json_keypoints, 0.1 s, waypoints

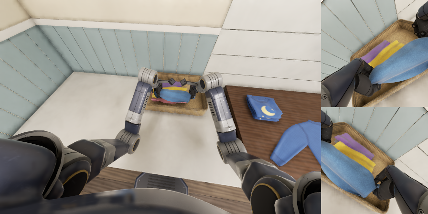R 562 -116 151, -7 5 -100, 100 4 -7, 9, tips 8 43 122, 21 50 125, 4 84 125, -12 62 121, -28 88 110. L 561 82 148, -7 -7 -100, -100 3 7, 8, tips 15 -27 125, 24 -58 128, 5 -42 123, -12 -47 121, -27 -49 109. Base. Head 8 55. Camera 106 10 662, 57 8 -82, 14 -99 0
{"right": {"points": [570.7, -121.9, 270.4, 547.9, -116.5, 151.8, 576.6, -115.4, 149.9], "thumb": [8.3, 42.9, 122.0], "index": [21.4, 49.6, 125.4], "middle": [4.0, 83.8, 124.8], "ring": [-12.2, 61.9, 121.2], "little": [-27.8, 88.1, 109.6]}, "left": {"points": [569.6, 89.5, 267.3, 547.5, 82.1, 148.8, 575.0, 81.2, 147.0], "thumb": [15.5, -27.2, 125.2], "index": [24.5, -57.8, 127.7], "middle": [4.7, -41.6, 122.5], "ring": [-12.2, -46.6, 121.4], "little": [-27.1, -48.5, 109.5]}, "base": [0.0, 0.0, 0.000], "head": [0.139, 0.958]}

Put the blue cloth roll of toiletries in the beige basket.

{"right": {"points": [570.4, -122.1, 269.9, 552.7, -116.5, 150.9, 572.9, -115.7, 149.7], "thumb": [17.5, 61.7, 113.7], "index": [19.4, 33.7, 117.7], "middle": [4.0, 84.1, 124.8], "ring": [-12.3, 62.3, 121.2], "little": [-27.8, 89.3, 109.5]}, "left": {"points": [569.8, 89.4, 266.8, 551.7, 82.0, 148.0, 571.7, 81.2, 146.7], "thumb": [17.6, -58.7, 114.3], "index": [19.4, -34.3, 118.3], "middle": [4.9, -39.7, 121.4]}, "base": [4.0, -5.0, 0.000], "head": [0.140, 0.943]}
